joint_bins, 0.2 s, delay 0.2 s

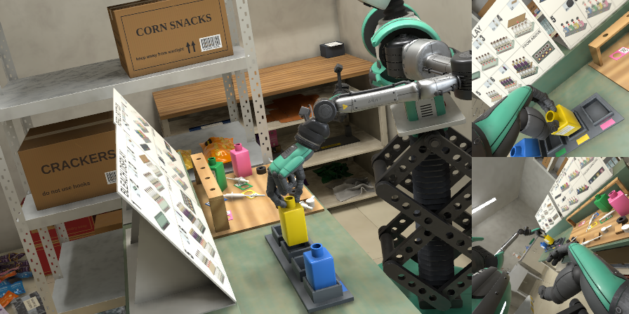R joints -27 12 -2 140 95 -79 15, 197 -5 183, -59 81 -1, 81 59 -1, 51, tips 15 14 124, 24 80 126, 6 80 125, -10 40 66, -21 39 60. L joints 95 119 -92 113 78 -51 18, 353 576 158, 0 1 -100, -94 -34 0, 16, tips 15 -31 125, 24 -60 125, 7 -63 126, -10 -42 56, -22 -42 51. Torso joints 252. Base. Camera 183 1730 707, 22 -91 -34, -97 -17 -17

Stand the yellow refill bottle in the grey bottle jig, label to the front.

128 128 128 128 128 128 128 135 128 128 128 128 128 128 128 128 128 128 128 128 128 128 128 128 128 127 129 127 129 129 4 128 128 128 128 128 128 128 128 128 128 128 128 128 128 128 128 128 128 128
